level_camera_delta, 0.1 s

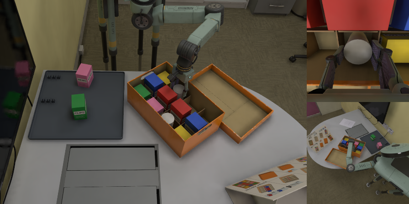R 187 1004 869, 0 100 0, -63 0 77, 58. Base. Camera 1098, 5 79 62, 100 -6 0

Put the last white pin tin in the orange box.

R500500500500500500510 B500500500
